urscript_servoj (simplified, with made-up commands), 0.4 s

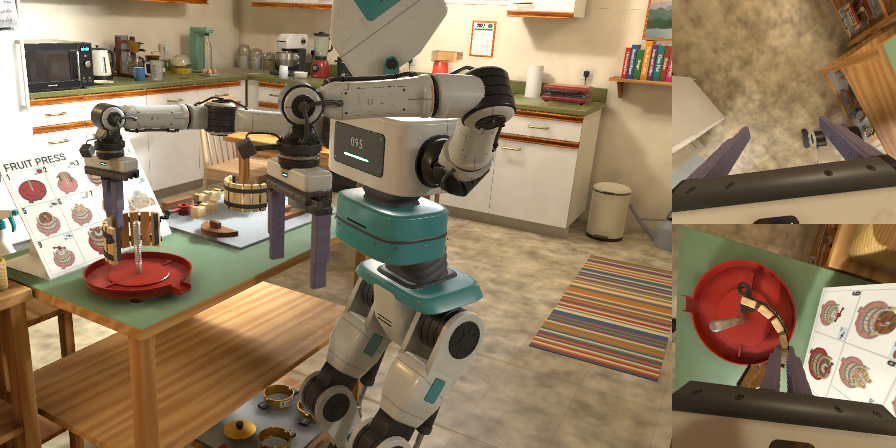R joints 94 35 -90 48 -89 94 -20, 610 -357 123, 0 0 -100, 54 -84 0, 10. L joints -38 136 38 82 126 -86 21, 494 355 244, 0 0 -100, 0 -100 0, 128. Torso joints 316. Base. Camera 970 1216 630, -51 -80 -30, -85 53 4
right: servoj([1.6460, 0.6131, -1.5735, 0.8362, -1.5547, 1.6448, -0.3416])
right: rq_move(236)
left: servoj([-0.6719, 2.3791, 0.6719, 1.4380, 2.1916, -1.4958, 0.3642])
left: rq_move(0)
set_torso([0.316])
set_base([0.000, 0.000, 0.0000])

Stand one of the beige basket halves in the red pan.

right: servoj([1.6250, 0.5320, -1.5742, 0.7930, -1.5588, 1.6238, -0.2087])
right: rq_move(254)
left: servoj([-0.6711, 2.3774, 0.6718, 1.4392, 2.1917, -1.4957, 0.3640])
set_base([0.000, 0.000, -0.0002])
